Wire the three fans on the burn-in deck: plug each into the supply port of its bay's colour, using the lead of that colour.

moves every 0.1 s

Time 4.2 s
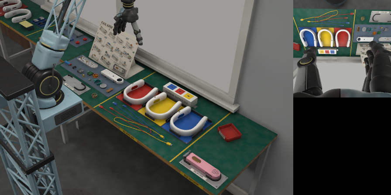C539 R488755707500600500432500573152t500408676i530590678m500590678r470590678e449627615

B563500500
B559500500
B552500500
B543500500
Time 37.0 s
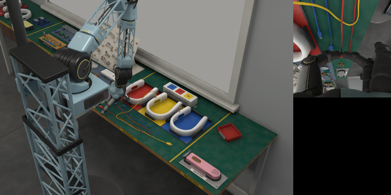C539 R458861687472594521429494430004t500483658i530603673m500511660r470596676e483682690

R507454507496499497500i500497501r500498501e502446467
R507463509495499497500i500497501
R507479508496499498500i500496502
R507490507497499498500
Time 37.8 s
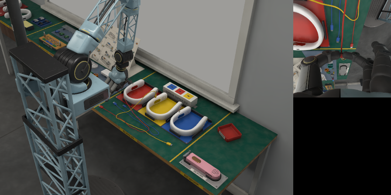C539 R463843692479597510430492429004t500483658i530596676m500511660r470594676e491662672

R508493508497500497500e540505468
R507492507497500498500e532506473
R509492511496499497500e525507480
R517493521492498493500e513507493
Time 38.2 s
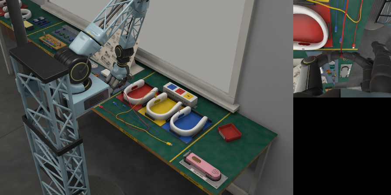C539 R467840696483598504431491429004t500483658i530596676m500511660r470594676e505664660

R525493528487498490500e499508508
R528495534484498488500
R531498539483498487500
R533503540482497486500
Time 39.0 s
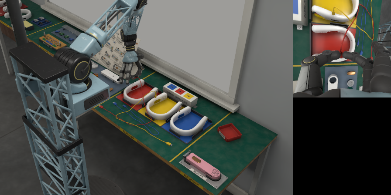C539 R494843725517589458431480430004t500483658i530596676m500511660r470594676e495689685

R511535513495499494500
R505531505499499496500
R502523501
R500513500
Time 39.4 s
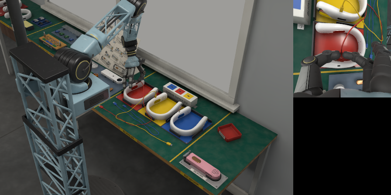C539 R497855728522586454430480431004t500483658i530596676m500511660r470594676e491702693

hold
hold
hold
hold
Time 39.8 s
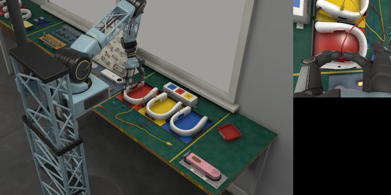C539 R497857728522586454431481430004t500483658i530596676m500511660r470594676e491703693

hold
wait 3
R496505504
R492511508
R493514507499500500500
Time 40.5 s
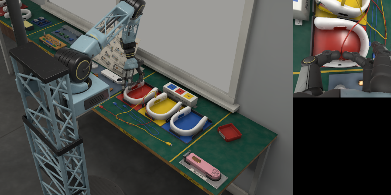C539 R494860730522586454431481430004t500483658i530596676m500511660r470594676e490706695

R497512503
R498506503
R496502504502500501500
R495499504503500502500
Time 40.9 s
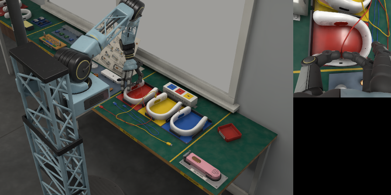C539 R493862732522587455431481430004t500483658i530596676m500511660r470594676e489709696

R497499503505501504500
R499499502506502506500e519495487
R500499501507502507500
R499500501507502508500
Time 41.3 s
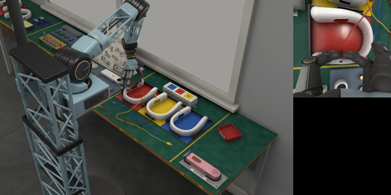C539 R492862733513592462431481430004t500483659i530596676m500511660r470594676e495707691

R498500501507502508500
R499499501508502508500
R500499500508502508500
R500499501508502508500
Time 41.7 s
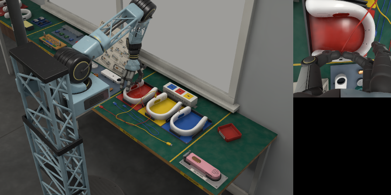C539 R491862734501596473431481430004t500483659i530596676m500511660r470594676e503704684

R499500501507502508500
R499500501507502508500
R499500500508502508500
R500500500508503508500
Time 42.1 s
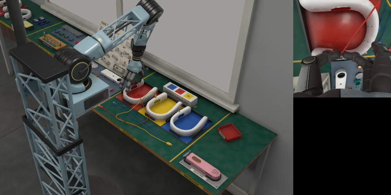C539 R491862734490598483431481430004t500483659i530596676m500511660r470594676e512704676

R500500501507503508500
R500500500507502507500
R499500501507501507500
R499500500506501507500
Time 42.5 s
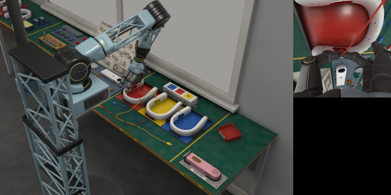C539 R491862735479598494431481430004t500483659i530596676m500511660r470594676e521706667

R499500500505502506500
R500500500504501504500
R499500501503501502500
hold
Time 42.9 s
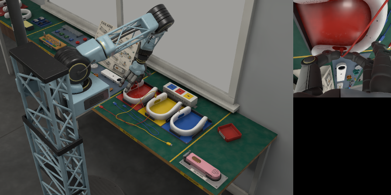C539 R490863735475597499430481431004t500483659i530596676m500511660r470594676e526708662

hold
hold
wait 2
R501492499502500502500
R502484497505501503500
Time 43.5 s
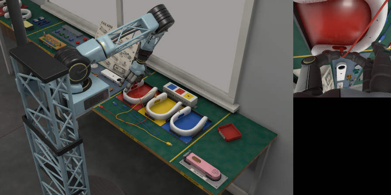C539 R490862735474596500431481431004t500483659i530596676m500511660r470594676e527708660

R501481498506501500500
R496484501505501495500
R492488503504500492500
R492491503504500491500
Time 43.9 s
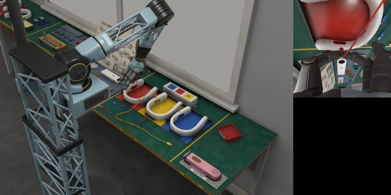C539 R489855735479597508429491430004t500483659i530596676m500511660r470594676e523697660

R494492503503501491500
R494492504503501492500
R494495504502500495500
R495498503501500497500
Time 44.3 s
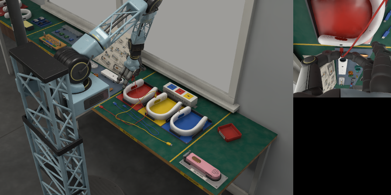C539 R487852737490599513428502431004t500483659i530596676m500511660r470594676e510685670

R498500502500500498500
hold
hold
hold
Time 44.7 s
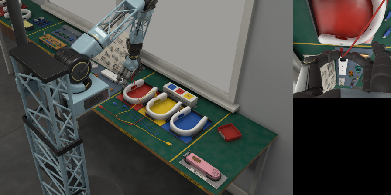C539 R486852738492599513428503431004t500483659i530596676m500511660r470594676e507684672

hold
hold
hold
hold
hold
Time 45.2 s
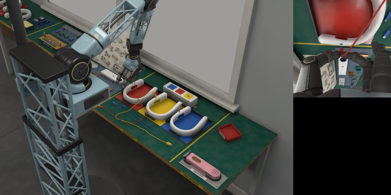C539 R486852738492599513428503431004t500483659i530596676m500511660r470594676e507684672

hold
hold
R500501499500499499500
R501504499498499497500
R501505500497499496500
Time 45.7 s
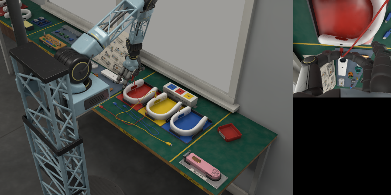C539 R486853737494599511429504430004t500483659i530596676m500511660r470594676e504683675

R502505500496499496500
R502504500497498496500
R501504500498499498500
R499504500
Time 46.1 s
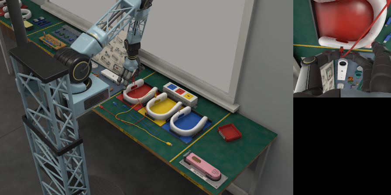C539 R487854738498600508430504428004t500483659i530596676m500511660r470594676e502684678

R499503500
R500502500
hold
R500502500
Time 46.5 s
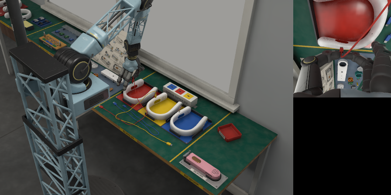C539 R487856738498600507430504428004t500483659i530596676m500511660r470594676e502685678

hold
R499502501
hold
R500501500
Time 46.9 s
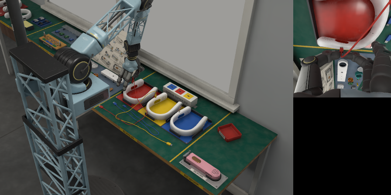C539 R487856738498600507430504428004t500483659i530596676m500511660r470594676e502686679

R500501500
R499502500
hold
R500502501
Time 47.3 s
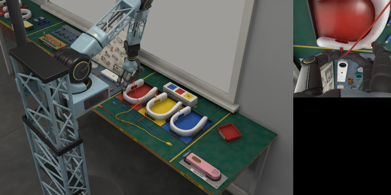C539 R486857738498600507430504428004t500483658i530596676m500511660r470594676e501686679

R500502501
R500500500
hold
hold
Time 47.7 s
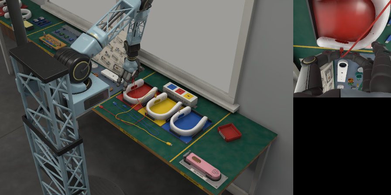C539 R487857738498600507430504428004t500483659i530596676m500511660r470594676e501686679

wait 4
R500501500t500511494i500499500m500484491
R500502500m500483490
R500504500
R500505500
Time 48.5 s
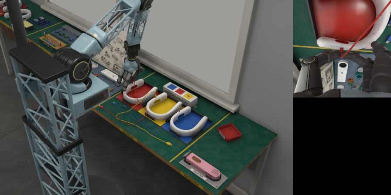C539 R487858738498600507430504428004t500483659i530595676m500511660r470594676e501687679

R500505500
R500506499
R500507499
R500507500
